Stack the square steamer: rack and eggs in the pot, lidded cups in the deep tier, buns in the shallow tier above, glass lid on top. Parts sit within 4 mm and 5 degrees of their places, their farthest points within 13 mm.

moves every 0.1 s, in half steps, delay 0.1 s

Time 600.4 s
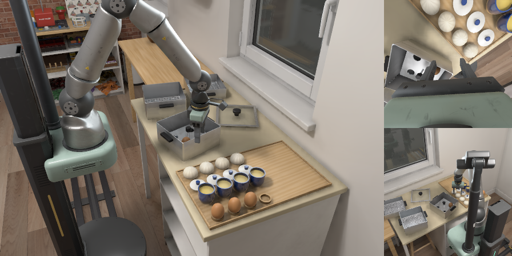C534 R510681499500600500473500404059e451556491

R561512414
R561512414
R561510414
R562510412
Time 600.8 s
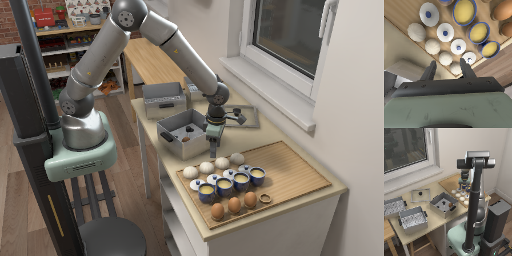C534 R523684480500600500473500404059e459563481

R562510412
R561512414
R560512416
R556514419
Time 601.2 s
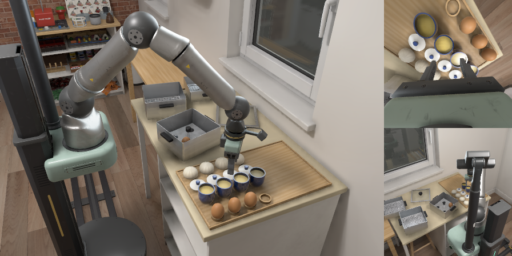C534 R535686463499600500473500404059e466571474

R551516425
R539522444
R527526464
R513516484
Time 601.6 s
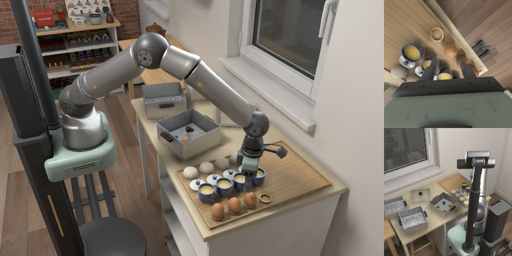C534 R547690446499600500473500404059e474585465

hold
hold
hold
hold
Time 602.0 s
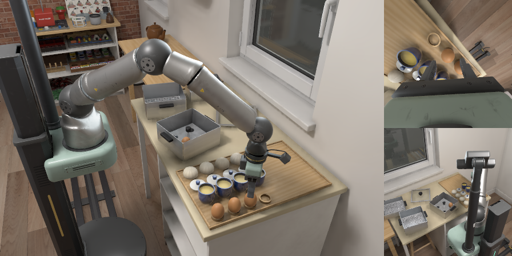C534 R548692445500600500473500404059e474585465

hold
R501500503
hold
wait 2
R500518500
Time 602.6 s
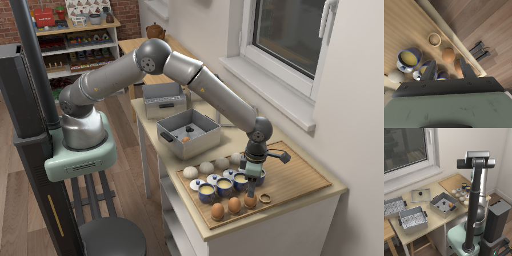C534 R548692445500600500473500404059e474585465

R498538499
R498550499
R500552500
R500544500
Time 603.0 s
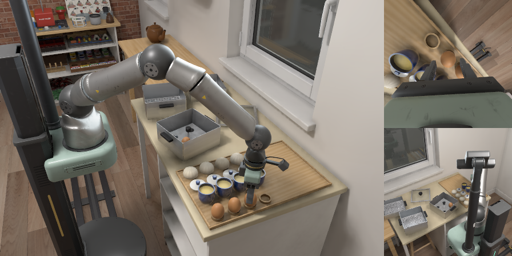C534 R548701445500600500473500404059e477590464

R500532500
R500514500
R500504500
hold
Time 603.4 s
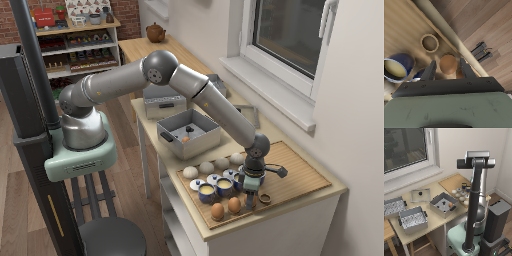C534 R548706445500600500473500404059e478593464

hold
R500500500500500500479
hold
hold
hold
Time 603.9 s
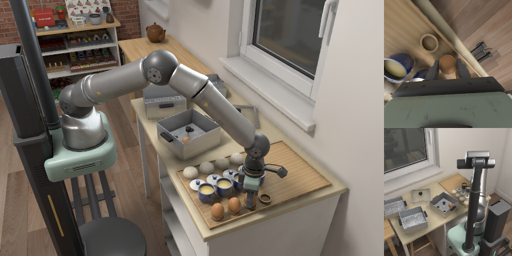C534 R548706445500600500473500404042e478592464

R500496500
R500478500500498500495e491488496
R498452504e483472498
R496428513
R490414529500498500500
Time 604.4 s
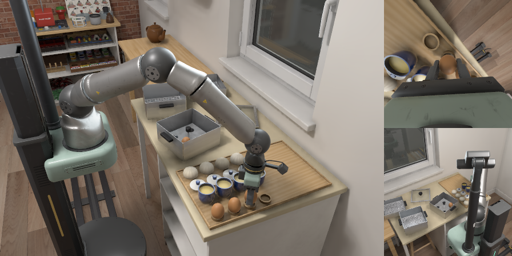C534 R548701446500600500474500403042e476589464

R478422554500496500500
R469440576500494500500
R464464589500492500500
R462484595501492503500
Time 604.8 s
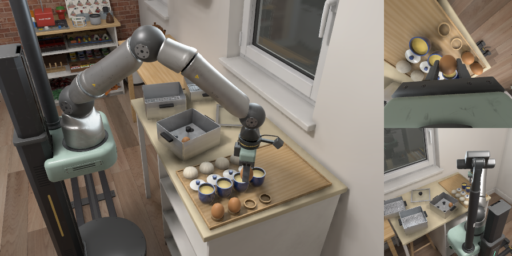C534 R542683459501600500478500403042e467572473

R461492597501492503500
R460494598500490500500
R460494598500492500500
R462494599502492501500
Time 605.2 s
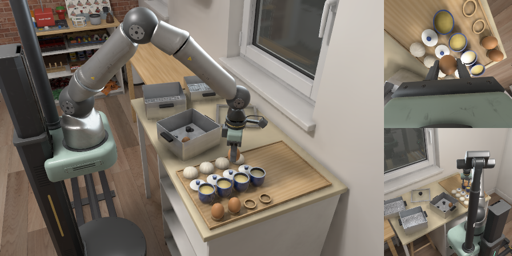C534 R533681481500600500485500401042e462565484

R460494598502492501500
R460494598500492500500e479480537
R460496598500492500500
R460496598500492500500
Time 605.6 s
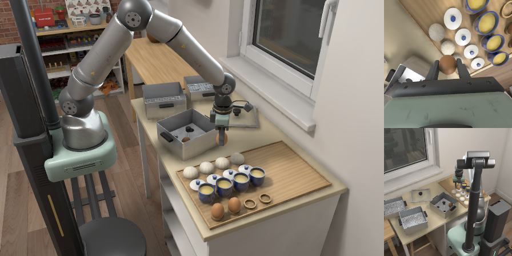C534 R524680503500600500491500400042e457560493

R460494598500490500500
R460494598502490501500
R462498593502494501500
R466504586500496500500
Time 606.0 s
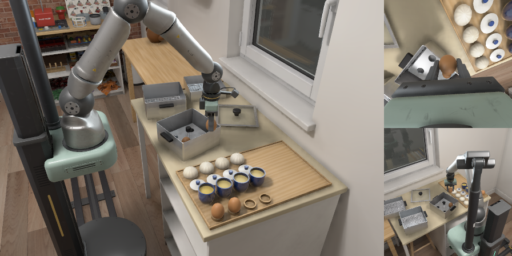C534 R515679525500600500497500400042e454558502

R474512565500496500500
R483518543
R492512521
R497504505
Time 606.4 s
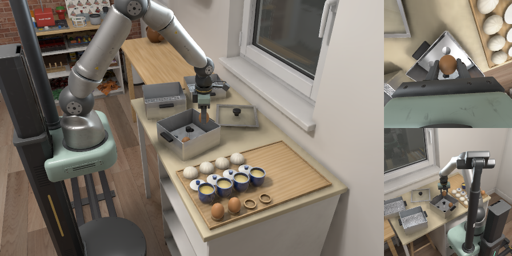C534 R510682537500600500499500400042e454559507

hold
hold
R502522501
R500546500
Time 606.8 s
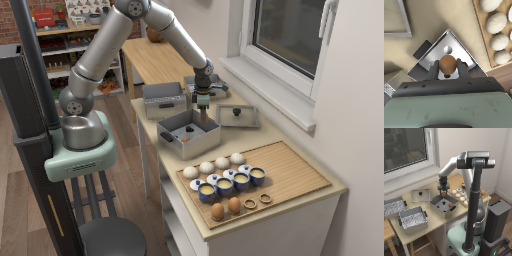C534 R510682538500600500499500400042e454558507

R500564500
R500568500
R500564500
R500552500
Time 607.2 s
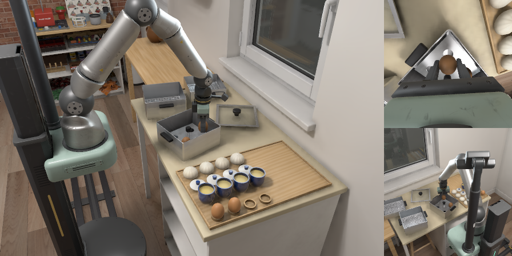C534 R510697538500600500499500400042e463567511

R500538500
R501526498
R501512498
hold
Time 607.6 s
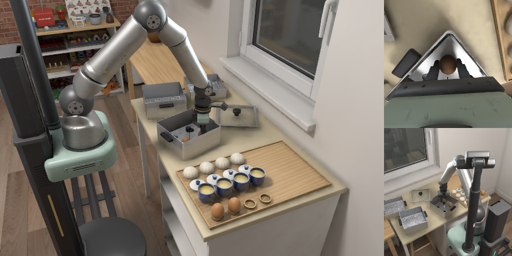C534 R510705537500600500499500400042e467570513

hold
R500500500499500502517
hold
hold
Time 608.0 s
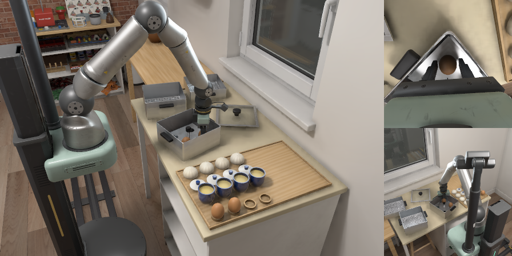C534 R510705537499600500499500400059e467570513

hold
R500496500
R500472500
R500444500e471468481
R498418499e457456474
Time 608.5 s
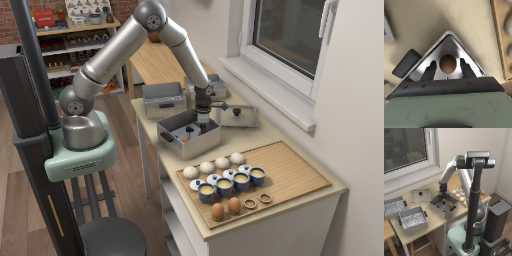C534 R510702538499600500499500400059e465569512

R501406494
R507410468
R515428438500500500500
R521452417
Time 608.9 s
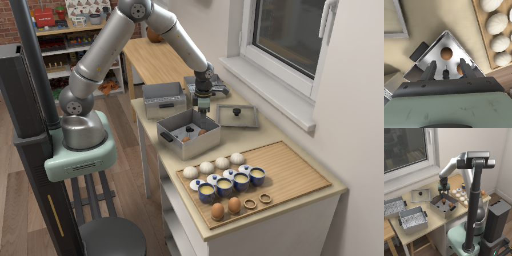C534 R511681533500600500499500400059e453557503

R523472404
R524490398
R525498396
R524504398
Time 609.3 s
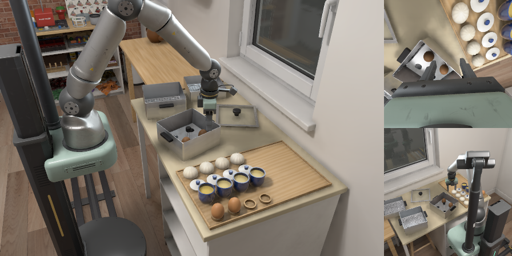C534 R516676514500600500499500400059e451556496

R525508396
R524508398
R524508398
R524508398e513518448
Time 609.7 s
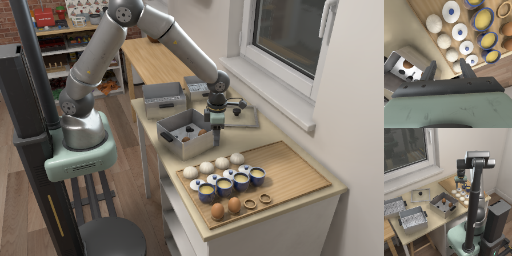C534 R522677488500600500500500400059e455559484

R525508396
R525508396
R524510398
R524516398
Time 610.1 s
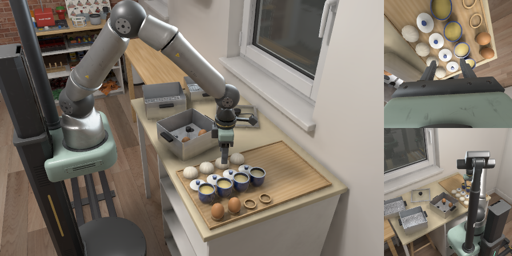C534 R527678468499600500499500400059e457563475

R523522400
R522532411
R519540422
R512544450
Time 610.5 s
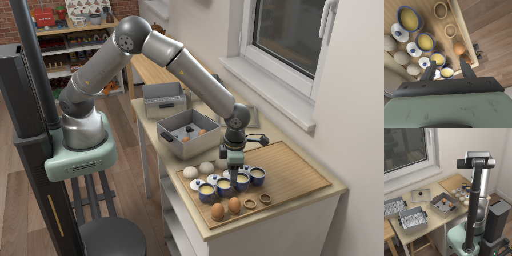C534 R533685444499600500499500400059e463574462

R506542474
R503526490
hold
hold
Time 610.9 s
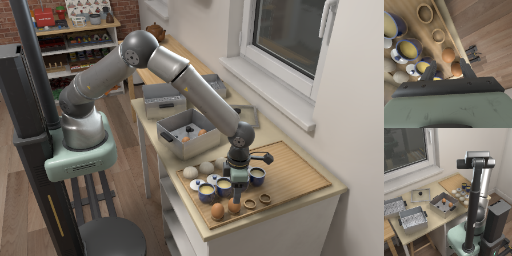C534 R534692439500600500499500400059e466578460

hold
R499518502
R499538502
R500550500
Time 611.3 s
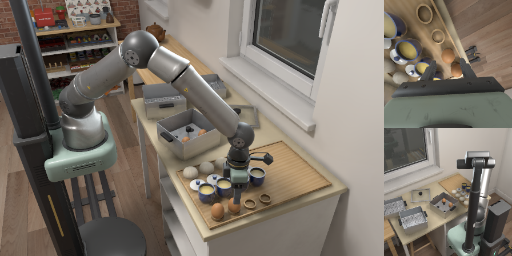C534 R534695439500600500499500400059e467580459

R500550500
R500542500
R500530500
R500516500
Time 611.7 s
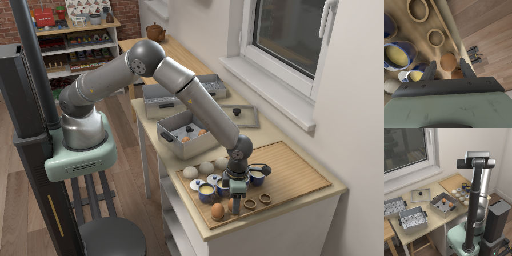C534 R534704439500600500499500400059e470584458

hold
hold
R500500500501500498479
hold
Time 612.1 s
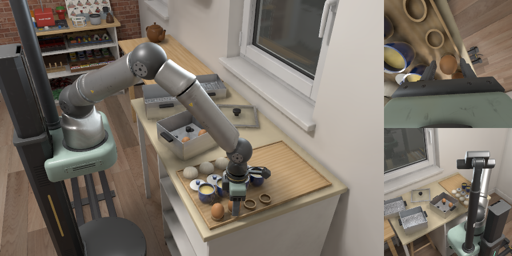C534 R534706439500600500499500400059e471585458

hold
hold
R502496501
R502476501500500500495
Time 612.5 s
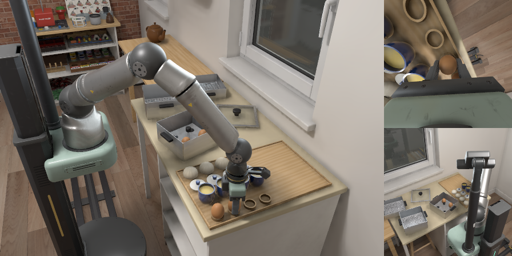C534 R534706439500600500499500400042e470585458

R498450504
R488428519
R479416537500498500500
R468424560e456434534
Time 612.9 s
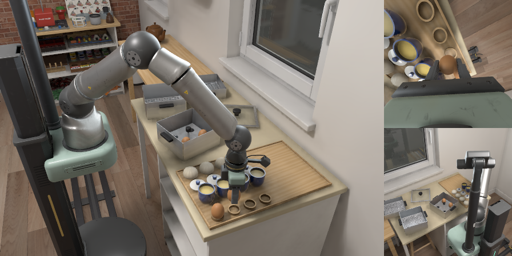C534 R532691443501600500500500400042e464575462

R460440576499496502500
R454458587
R451472594502496501500
R448482595502496501500
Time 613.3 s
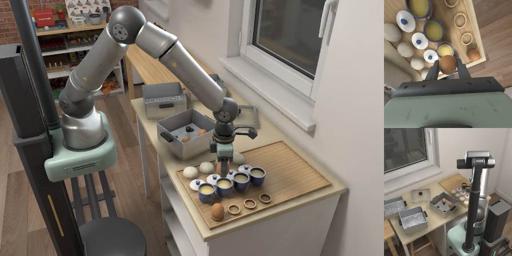C534 R522681462501600500503500400042e455562472

R448488595500496500500
R450494596499496502500
R449496598501496503500
R450498596502496501500
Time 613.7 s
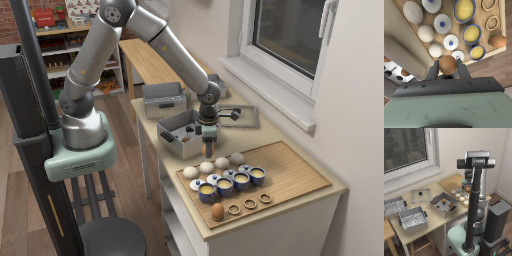C534 R510679483500600500506500400042e448555483

R448498595500496500500
R450498596500496500500
R449498598
R447498597502496501500
